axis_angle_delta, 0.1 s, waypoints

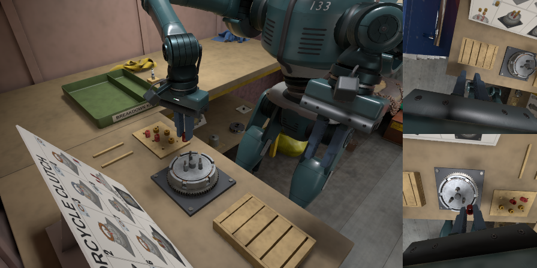R 464 -45 136, 0 -1 -100, 28 -96 2, 15. L 405 257 218, 26 0 -97, 1 -100 0, 18. Base. Camera 784 379 515, -54 -61 -58, -74 67 -1

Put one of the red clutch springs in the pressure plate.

right position: -0.1 5.2 -0.6; rotation: 0.84 -0.37 -0.40 0.4; gripper: 1.0
left position: 0.0 0.0 0.0; rotation: -0.90 -0.37 -0.22 0.1
base: 0.1 0.0 0.0
